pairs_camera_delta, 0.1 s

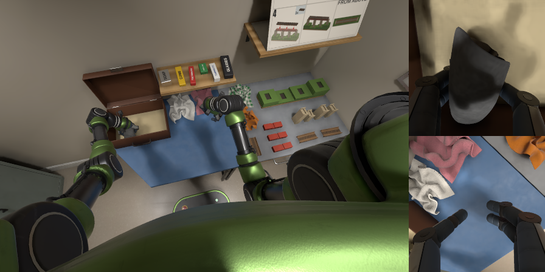R 30 -110 868, -5 21 98, 85 52 -7, 29, tips 0 -24 146, 12 23 147, -12 23 146. L -436 -23 1000, -3 33 94, 97 -21 11, 25, tips 0 21 145, 12 -21 147, -12 -21 147. Base. Camera 939, 0 -41 -91

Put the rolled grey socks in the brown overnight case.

R: position x=+0 y=+0 z=+0 grip=+1 thumb thumb_x=+0 thumb_y=+0 thumb_z=+0 index index_x=+0 index_y=+0 index_z=+0 middle middle_x=+0 middle_y=+0 middle_z=+0 | L: position x=+0 y=+1 z=+2 rotation rx=+0.0 ry=+0.3 rz=-0.1 grip=-1 thumb thumb_x=+0 thumb_y=+0 thumb_z=+0 index index_x=+0 index_y=+1 index_z=+0 middle middle_x=+0 middle_y=-1 middle_z=+0
